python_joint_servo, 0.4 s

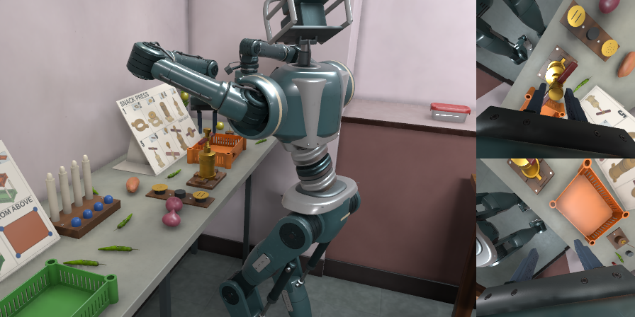R joints 102 37 -79 124 109 -100 11, 321 -103 244, 0 0 -100, 98 -18 0, 70. L joints 120 39 -108 128 110 -77 37, 322 117 192, -1 -1 -100, 72 69 -1, 37. Torso joints 383. Base. Camera -665 1158 642, 59 -72 -36, -77 -64 3
right.servo_j([1.781, 0.638, -1.371, 2.170, 1.898, -1.739, 0.190])
right.gripper.move(0.070)
left.servo_j([2.098, 0.679, -1.890, 2.240, 1.922, -1.340, 0.646])
left.gripper.move(0.037)
torso.move(0.383)
base.move(0.000, 0.000, 0.000)

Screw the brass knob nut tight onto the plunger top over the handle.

right.servo_j([1.782, 0.639, -1.370, 2.170, 1.899, -1.739, 0.190])
left.servo_j([2.208, 0.645, -2.003, 2.241, 1.973, -1.253, 1.574])
